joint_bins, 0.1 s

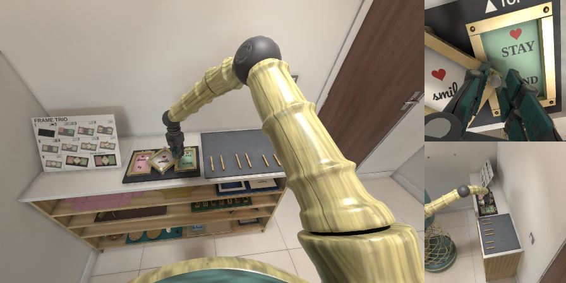R joints 116 -1 35 81 -43 -48 82, 810 81 75, -1 0 -100, -53 -85 1, 25. Torso joints 714. Base. Head -9 40. Camera 134 -13 721, 75 -11 -65, -15 -99 0

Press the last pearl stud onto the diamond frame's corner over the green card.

128 128 128 128 128 128 128 56 128 128 128 128 128 128
